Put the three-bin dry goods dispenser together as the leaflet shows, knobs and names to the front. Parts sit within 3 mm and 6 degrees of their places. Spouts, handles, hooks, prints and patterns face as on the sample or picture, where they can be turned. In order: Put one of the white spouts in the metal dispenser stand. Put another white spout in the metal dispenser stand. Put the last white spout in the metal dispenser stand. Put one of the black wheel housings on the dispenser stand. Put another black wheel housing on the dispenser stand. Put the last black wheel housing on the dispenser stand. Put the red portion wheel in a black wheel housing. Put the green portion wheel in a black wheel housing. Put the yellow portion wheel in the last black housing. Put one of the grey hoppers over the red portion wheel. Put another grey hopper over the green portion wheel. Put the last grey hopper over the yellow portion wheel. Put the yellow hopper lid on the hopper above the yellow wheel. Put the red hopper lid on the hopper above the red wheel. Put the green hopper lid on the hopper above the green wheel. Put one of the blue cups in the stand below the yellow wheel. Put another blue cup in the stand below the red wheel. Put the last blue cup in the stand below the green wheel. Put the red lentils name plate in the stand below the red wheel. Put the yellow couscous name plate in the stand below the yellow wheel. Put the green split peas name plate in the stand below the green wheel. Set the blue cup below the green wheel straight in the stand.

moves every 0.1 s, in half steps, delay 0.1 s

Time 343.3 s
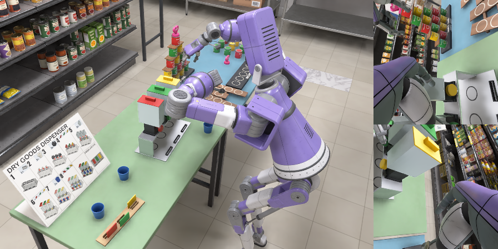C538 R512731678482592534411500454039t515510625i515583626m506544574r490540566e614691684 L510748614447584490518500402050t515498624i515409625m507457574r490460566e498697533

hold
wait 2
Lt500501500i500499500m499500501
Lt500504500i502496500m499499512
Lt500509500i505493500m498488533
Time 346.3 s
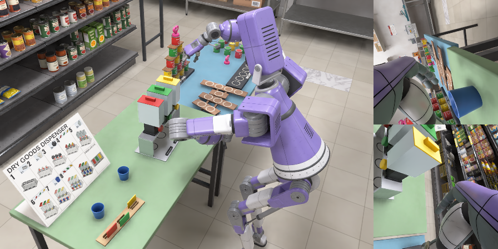C538 R512731678482592534411500454039t515510625i515583626m506544574r490540566e614691684 L545790617437541567427500432075t515498625i524408625m506408625r490460566e501734534

L498502501
hold
hold
L494508506t500498500i500504500m500504500
L489520509t500497500i500505500m500505500e504518488
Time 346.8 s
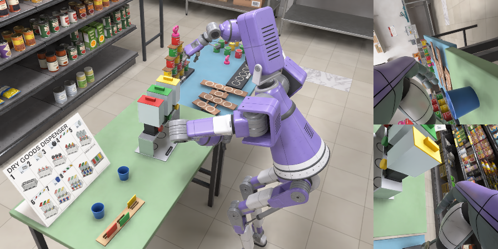C538 R512731678482592534411500454039t515510625i515583626m506544574r490540566e614691684 L545790617438541567427500432075t515498625i524408625m506408625r490460566e501734534

L485528514i500505500m500505500e508532479
L481532519t500498500i500505500m500505500e510534478
L484528517t500497500i500505500m500505500e509528485
L489520512i500505500m500505500e507520489
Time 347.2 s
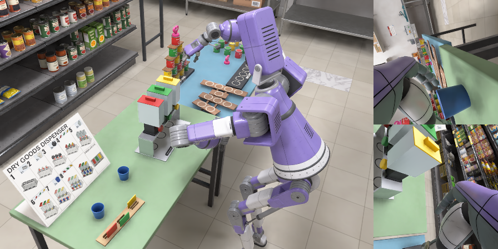C538 R511731678482592534411500454039t515510625i515583626m506544574r490540566e614690684 L541796620438541567427500432066t515495625i524415625m506414625r490460566e503741530

L493512507i500505500m500505500
Lt500497500i500505500m500505500
Li500505500m500505500
Lt500497500i500505500m500505500
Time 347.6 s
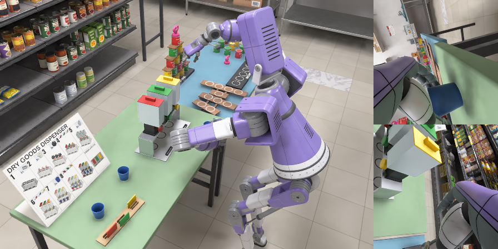C538 R512731678482592534411500454039t515510625i515583626m506544574r490540566e614691684 L540798622438541567427500432055t515491625i524422625m506421625r490460566e503742529

Lt500497500i500505500m500505500
Lt500496500i500505500m500505500
L502500499i500505500m500505500
Lt500500499i500505500m500500499
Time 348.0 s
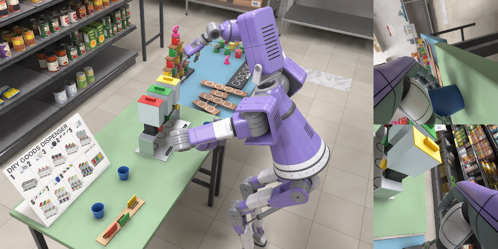C538 R512731678482592534411500454039t515510625i515583626m506544574r490540566e614691684 L540798622438541567427500432048t515489625i524427625m506426626r490460566e503742529

Lt500497499i500501499m500501499
Lt501489499i499503499m500504499r500500498
Lt501482499i499505499m500507499r500500497
Li499507499m500508498
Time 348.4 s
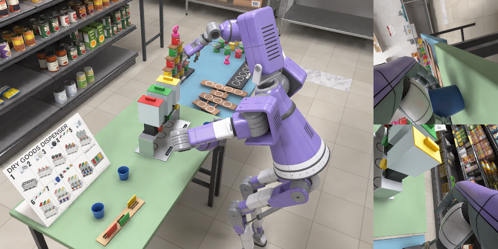C538 R512731678482592534411500454039t515510625i515583626m506544574r490540566e614691684 L540798621438541567427500432046t515488624i523428625m506427625r490460564e503742529

Lt501483498i499510498m500510497r500500497
Lr500500497
hold
Lr500499497
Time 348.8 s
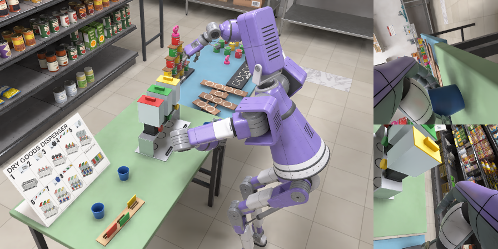C538 R512731678482592534411500454039t515510625i515583626m506544574r490540566e614691684 L540798621438541567427500432045t515488624i523428625m507428625r490460560e503742529

L501496502
L500488500
L500478500r500499497
L497470499500498500500
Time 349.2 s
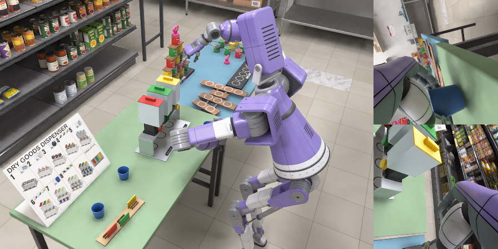C538 R512731678482592534411500454039t515510625i515583626m506544574r490540566e614691684 L540796622438541567427500432045t515488624i523429625m507428625r490459558e503741529

L484470501500496500500
L465474500500494500500
L441476499500492500500e486464478
L421476497500490500500e487458471
